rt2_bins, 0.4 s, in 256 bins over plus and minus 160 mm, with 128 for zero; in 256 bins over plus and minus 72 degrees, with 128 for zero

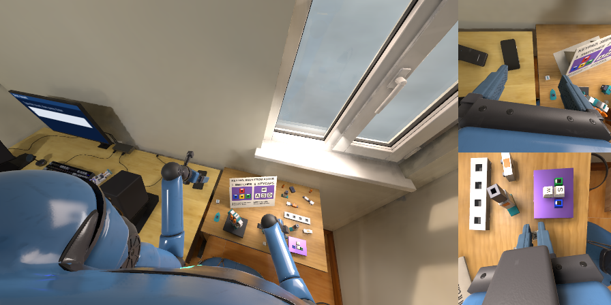R 383 -213 783, 10 -52 -85, -98 -20 0, 14. L 467 291 1039, 51 -11 -85, -21 -98 -1, 94. Base. Camera 105 22 1711, 63 18 -76, 28 -96 0

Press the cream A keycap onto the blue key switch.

0 139 123 160 130 128 153 229 128 128 128 128 128 128 0 128 128 128
